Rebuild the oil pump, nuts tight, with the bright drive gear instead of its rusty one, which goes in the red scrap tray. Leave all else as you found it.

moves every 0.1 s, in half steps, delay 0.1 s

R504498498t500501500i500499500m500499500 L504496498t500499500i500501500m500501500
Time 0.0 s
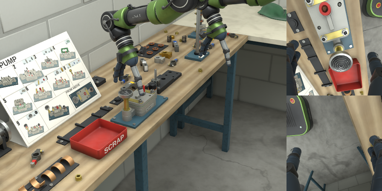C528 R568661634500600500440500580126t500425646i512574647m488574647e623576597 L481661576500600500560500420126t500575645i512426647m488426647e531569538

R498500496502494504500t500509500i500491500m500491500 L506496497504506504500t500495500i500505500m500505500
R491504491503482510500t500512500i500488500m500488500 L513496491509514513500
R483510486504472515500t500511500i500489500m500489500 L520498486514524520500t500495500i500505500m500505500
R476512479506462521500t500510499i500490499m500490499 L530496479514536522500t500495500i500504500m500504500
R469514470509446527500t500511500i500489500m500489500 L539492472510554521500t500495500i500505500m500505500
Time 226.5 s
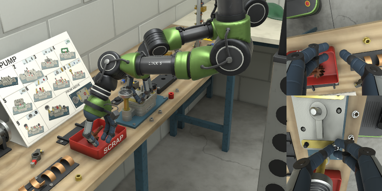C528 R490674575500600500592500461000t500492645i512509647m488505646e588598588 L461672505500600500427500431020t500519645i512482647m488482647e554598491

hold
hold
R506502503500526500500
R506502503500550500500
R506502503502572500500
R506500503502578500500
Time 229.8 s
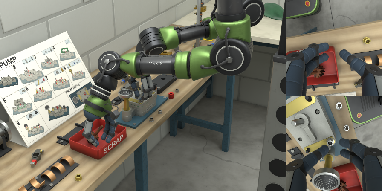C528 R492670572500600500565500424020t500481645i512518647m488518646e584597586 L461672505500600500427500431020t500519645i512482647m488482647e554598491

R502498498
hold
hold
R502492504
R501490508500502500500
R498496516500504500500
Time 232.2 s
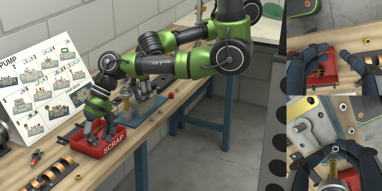C528 R490675576500600500563500422005t500488646i512510647m488511647e582597586 L461672505500600500427500431020t500519645i512482647m488482647e554598491

Rt500505500i500495500m500495500
Rt500505500m500495500
Rt500504498i500496498m500497498
Rt500511495i500492496m500491496
Rt500515492i500489495m500487494
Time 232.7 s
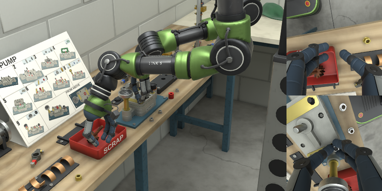C528 R491674576500600500563500422000t500491646i512505647m488510648e582597586 L461672505500600500427500431020t500519645i512482647m488482647e554598491

Rt500514493i500491496m500488495
Rt500515493m500486494
Rt500516492i500498499m500484493
Rt500517490i500497498m500482491
hold
hold
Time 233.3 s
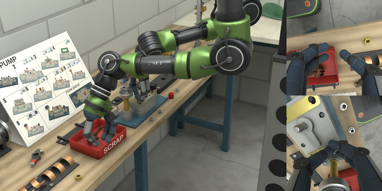C528 R490674576500600499563500422000t500493644i512498644m488510647e582597586 L461672505500600500427500431020t500519645i512482647m488482647e554598491

R506502499502520500500t500517491m500481491
R506502499502540500500
R506502497500556500500
R506504499500564500500t500513494i500493496m500483492
R508504497500566500500
R508502497500562500500m500496498
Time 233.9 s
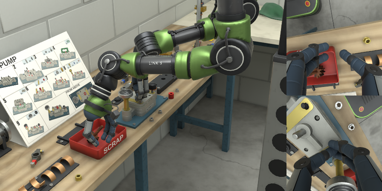C528 R490674577499600500539500408000t500498642i512496643m488497642e577596584 L461672505500600500427500431020t500519645i512482647m488482647e554598491

R509502495500546498500
hold
hold
R509504495
R509504495498502500500
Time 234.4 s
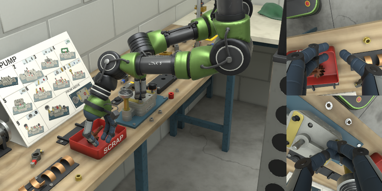C528 R490674577500600501517501401000t500499642i512495642m488497642e573595583 L461672505500600500427500431020t500519645i512482647m488482647e554598491

hold
Rt500506498i500500501m500501501
Rt500502499i500503501m500504502
Rt500497501i500508503m500509503
Rt500488502i500517504m500516504
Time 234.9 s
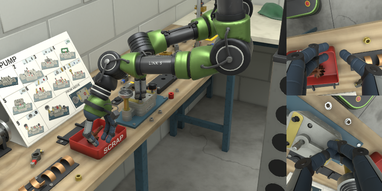C528 R490674577499600500516500401000t500498642i512496643m488498642e573595583 L461672505500600500427500431020t500519645i512482647m488482647e554598491

Rt500482503i500523504m500521504
Rt500481504i500524505m500521505
Rm500519505
Ri500518505m500514504
R500500498i500508502m500505501
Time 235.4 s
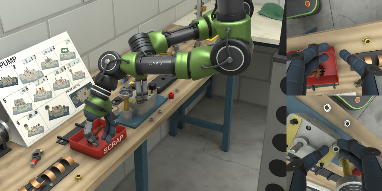C528 R491675576500600500516500401020t500480645i512516646m488518647e574595583 L461672505500600500427500431020t500519645i512482647m488482647e554598491

Rt500499500i500502500m500501500
Rt500501500i500499500m500498500
R502494500
R502484498i500498500m500498500
R501474494500498500500
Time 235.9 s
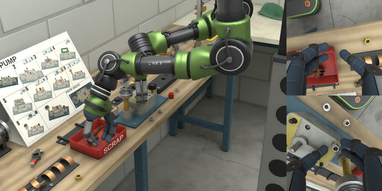C528 R491674576500600500516500401023t500480645i512520647m488520647e573595583 L461672505500600500427500431020t500519645i512482647m488482647e554598491

R496472481500496500500t500501500m500498499
R493474471500492500500
R495482473
hold
hold
